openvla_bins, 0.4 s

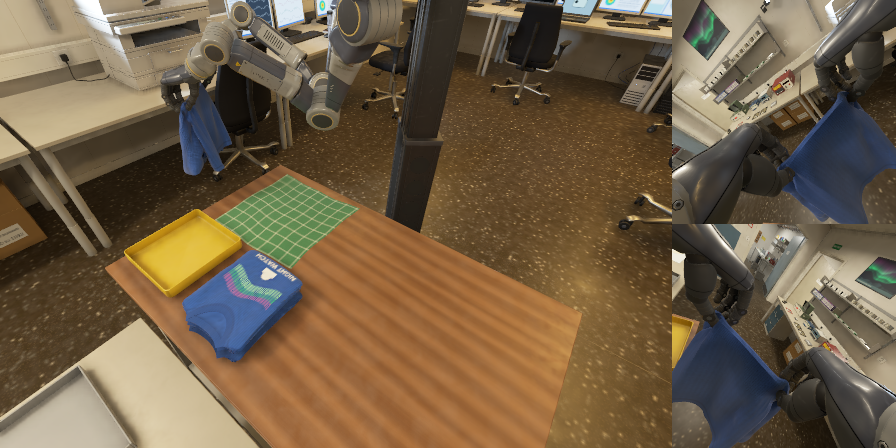R -418 -435 1028, -24 77 60, -91 3 -41, 1, tips 14 43 122, 22 59 125, 5 60 124, -12 56 122, -28 57 109. L -417 -327 911, -24 66 72, 92 40 -6, 2, tips 18 -41 123, 20 -59 126, 4 -57 125, -12 -52 122, -28 -54 109. Base. Camera 1514, 1 -73 -68

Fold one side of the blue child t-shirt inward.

128 128 128 128 128 128 0 128 128 128 128 128 128 128 128 128 128 128 128 128 128 128 128 128 128 128 128 128 0 128 128 128 128 128 128 128 128 128 128 128 128 128 128 128 126 136 180
